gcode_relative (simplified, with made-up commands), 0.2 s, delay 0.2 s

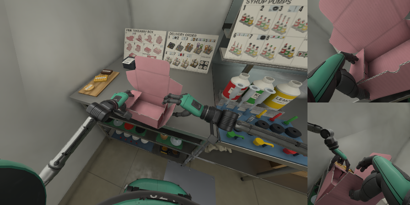R 425 -18 145, 31 70 -64, 26 59 77, 61, tips 15 9 124, 24 84 125, 6 84 126, -10 40 66, -21 39 59. L 486 211 67, 38 -2 -93, -92 14 -38, 93, tips 14 1 125, 23 -108 123, 5 -107 123, -10 -42 59, -21 -40 53. Base. Head 7 42. Camera 116 16 508, 68 9 -73, 12 -99 -1

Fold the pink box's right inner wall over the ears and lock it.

T1 G91 G1 X14.9 Y22.6 Z1.0 A-1.3 B0.1 C1.8 S57.7
T1 M100 (thumb) -0.4 1.3 0.0
T2 G91 G1 X0.0 Y0.0 Z0.0 A0.0 B0.0 C0.0 S78.0
